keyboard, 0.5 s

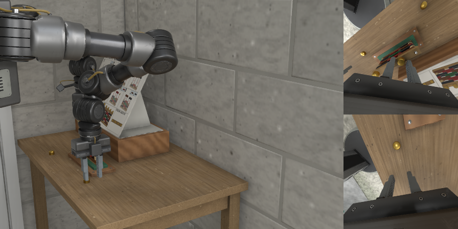R -250 534 1244, 0 100 0, 84 0 54, 34. L -312 440 1493, 0 100 0, 22 0 98, 30. Camera 589, 0 26 96, 100 1 0

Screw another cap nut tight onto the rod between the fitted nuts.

L> d1 q27 x21
